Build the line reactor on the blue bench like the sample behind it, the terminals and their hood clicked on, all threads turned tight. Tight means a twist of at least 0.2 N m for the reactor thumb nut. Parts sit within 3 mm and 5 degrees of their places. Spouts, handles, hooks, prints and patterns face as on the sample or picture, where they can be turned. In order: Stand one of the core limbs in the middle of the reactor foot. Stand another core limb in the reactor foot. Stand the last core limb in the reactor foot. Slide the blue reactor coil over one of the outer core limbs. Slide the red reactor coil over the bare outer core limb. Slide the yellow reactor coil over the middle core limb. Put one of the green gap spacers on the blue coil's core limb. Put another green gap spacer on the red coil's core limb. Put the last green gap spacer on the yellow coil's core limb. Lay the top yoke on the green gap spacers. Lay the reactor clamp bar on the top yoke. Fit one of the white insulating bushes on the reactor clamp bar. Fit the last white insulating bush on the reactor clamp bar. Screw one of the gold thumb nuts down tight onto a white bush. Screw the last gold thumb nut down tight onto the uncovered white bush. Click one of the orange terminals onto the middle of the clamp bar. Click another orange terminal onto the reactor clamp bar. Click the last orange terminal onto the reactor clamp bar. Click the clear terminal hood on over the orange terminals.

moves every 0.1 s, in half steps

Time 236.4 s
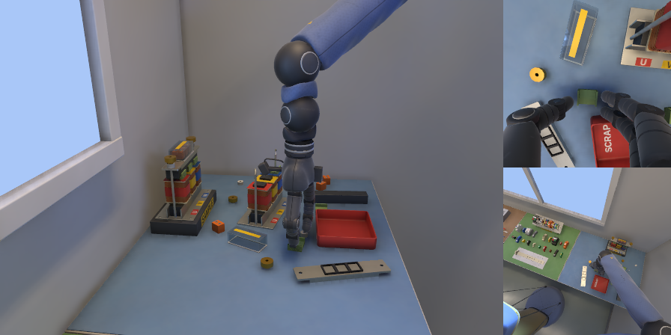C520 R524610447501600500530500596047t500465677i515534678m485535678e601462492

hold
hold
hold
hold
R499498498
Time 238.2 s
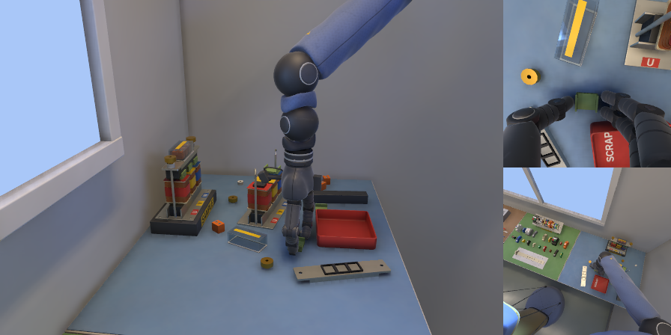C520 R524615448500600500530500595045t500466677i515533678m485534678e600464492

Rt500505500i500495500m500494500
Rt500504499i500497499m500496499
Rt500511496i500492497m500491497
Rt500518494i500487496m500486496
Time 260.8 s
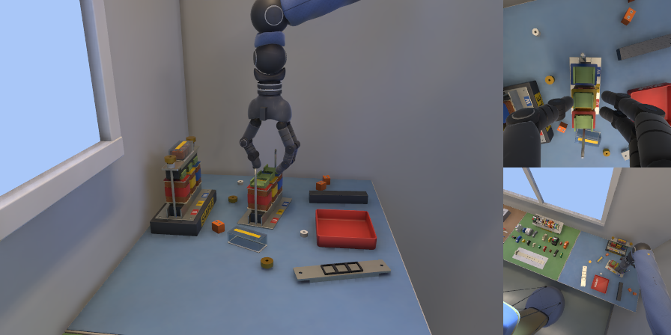C520 R510587494500600500592500462046t500465676i515534678m485533678e612456496

R549490513499534498500
R551494512499536498500
R551498512500536500500
R551506512500536500500e542504508
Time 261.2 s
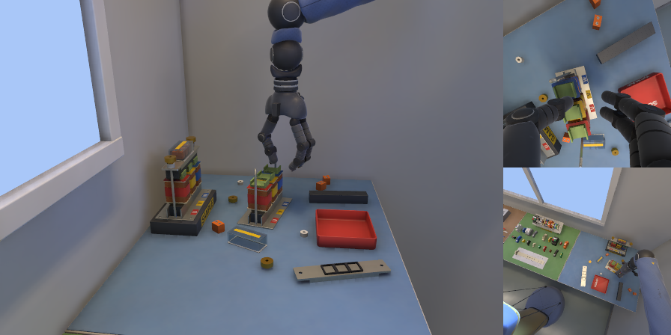C520 R522585498500600500577500437047t500464676i515534678m485534678e623457499

R551514512500536500500e538504505
R552518513500536500500
R552522513500536500500
R551526512500536500500
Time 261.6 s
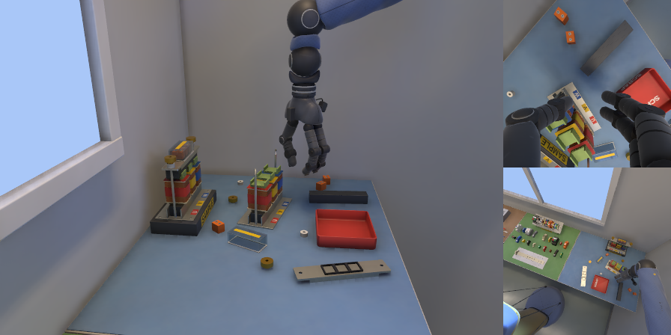C520 R533590501500600500557500418047t500464676i515534678m485534678e633459500

R551526512500538500500
R552526513500538500500
R552526513500536500500
R549524513500536500500
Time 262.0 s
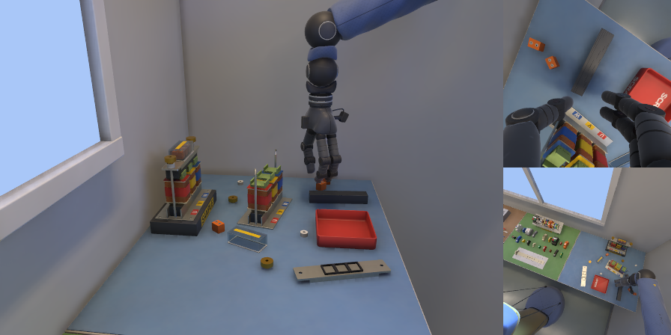C520 R544596504500600500531500405047t500464676i515534678m485534678e642461501

R551526512500536500500
R551526512500536500500
R549528513500534500500
R541528510500528500500
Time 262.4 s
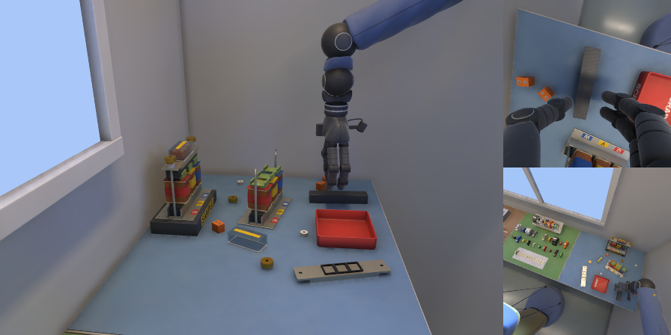C520 R555603507500600500504500400047t500464676i515534678m485534678e650463501

R532526507500520500500
R517514501500512500500
hold
R501496497
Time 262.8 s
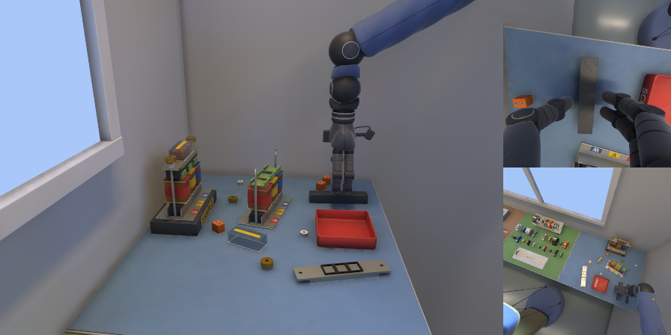C520 R560607508501600500493500400047t500464676i515534678m485534678e652464501

hold
hold
R501506497
R501516497
R502520499
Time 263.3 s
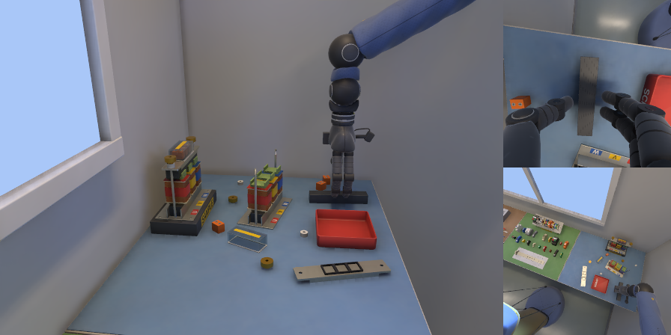C520 R559609508501600500494500400047t500464676i515534678m485534678e651464501

R502518499
R502512496
R502506496e488498500
hold
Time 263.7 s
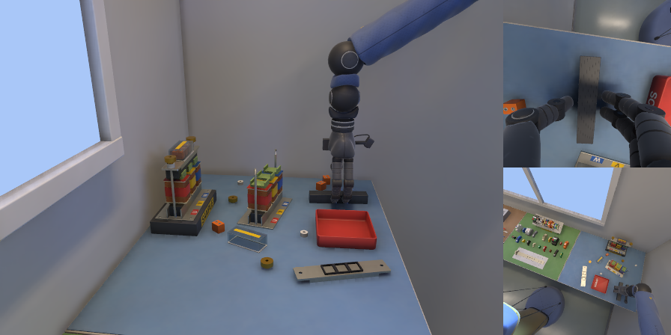C520 R560613508501600500494500400047t500464676i515534678m485534678e649465501

hold
hold
hold
Rt500504500i500496500m500496500
Rt500512500i500488500m500488500
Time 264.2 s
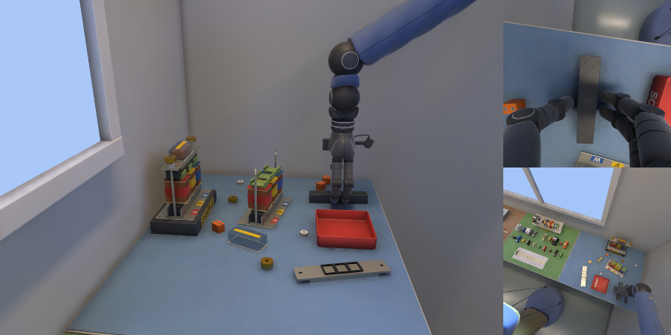C520 R560613508500600500494500400044t500466676i515532678m485532678e649464501

hold
Rt500504500i500498500m500498500
Rt500508497i500494498m500494498
Rt500520491i500484494m500484494
Rt500531485i500475490m500475490
